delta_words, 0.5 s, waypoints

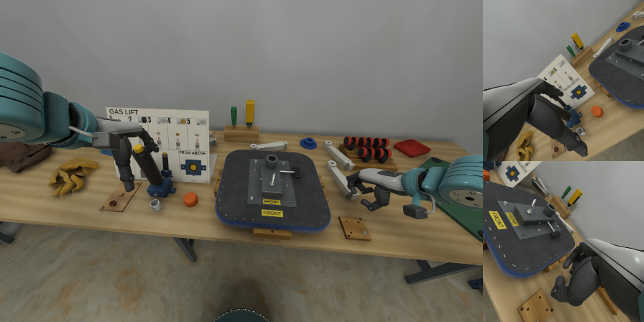R 334 398 260, -1 100 0, -27 0 96, 10, tips 17 29 107, 18 65 108, 6 43 74. L -222 256 255, 0 100 0, -1 0 -100, 96, tips 15 12 123, 21 -106 124, 4 -106 125. Base. Camera 1337, 0 69 72, 100 0 0

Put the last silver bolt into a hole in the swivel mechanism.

R right 69 down 84 near 36 ccw 7 close 1t500499500i500500500m500500500 L right 0 B500500500
